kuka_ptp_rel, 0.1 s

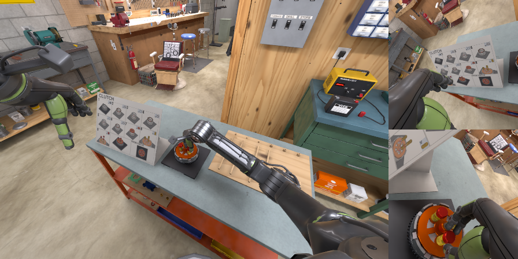R joints 42 21 -45 93 22 -80 38, 563 -98 113, 0 0 -100, 99 12 0, 21, tips 13 29 124, 25 64 125, 6 66 125, -10 42 57, -22 41 52. L joints 103 53 -66 122 81 -101 65, 424 193 426, 0 -1 -100, -100 0 0, 96, tips 15 12 123, 21 -106 124, 4 -106 125, -13 -107 122, -28 -104 102. Torso joints 461. Base. Camera 105 -18 656, 72 -17 -67, -22 -97 0

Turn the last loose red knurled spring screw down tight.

R: GRIP(21.6)
R: SET_thumb({thumb_x 0.8, thumb_y 1.7, thumb_z 0.5})
R: SET_index({index_x -0.1, index_y -1.5, index_z 0.5})
R: SET_middle({middle_x 0.5, middle_y -2.9, middle_z 0.0})
R: SET_ring({ring_x 0.0, ring_y -0.6, ring_z 3.7})
R: SET_little({little_x 0.4, little_y -0.9, little_z 3.5})
